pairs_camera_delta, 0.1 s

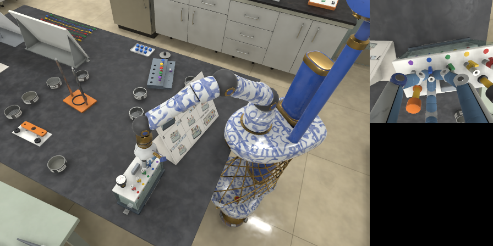R -163 174 1067, -5 65 76, -90 30 -31, 5, tips 0 -12 145, 9 6 145, -8 5 144. Base. Camera 1924, 4 -63 -78

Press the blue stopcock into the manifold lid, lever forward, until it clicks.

position x=-1 y=-1 z=-1 rotation rx=+0.2 ry=+0.2 rz=+0.0 grip=-5 thumb thumb_x=+0 thumb_y=+8 thumb_z=-4 index index_x=-11 index_y=-7 index_z=-7 middle middle_x=+10 middle_y=-6 middle_z=-6
